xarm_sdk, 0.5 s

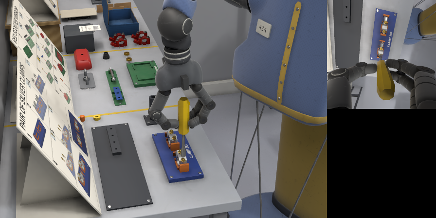R 594 109 143, -7 2 -100, -94 32 7, 18, tips 0 -21 158, 15 19 160, -15 20 160. Base. Camera 1288 977 813, -52 -70 -49, -80 60 -2
arm.set_servo_cartesian([593.8, 108.6, 143.4, 176.0, 0.0, -108.8])
arm.set_gripper_position(101)
arm.move_thumb(0.0, -21.0, 158.3)
arm.move_index(15.2, 19.0, 159.6)
arm.move_middle(-15.2, 20.1, 160.1)
base.move(0.0, 0.0, 0.0)

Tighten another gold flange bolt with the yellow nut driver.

arm.set_servo_cartesian([590.1, 102.8, 160.2, 176.7, 0.3, -54.8])
arm.set_gripper_position(20)
arm.move_thumb(0.0, -17.4, 156.6)
arm.move_index(15.2, 16.2, 158.5)
arm.move_middle(-15.2, 16.7, 158.8)
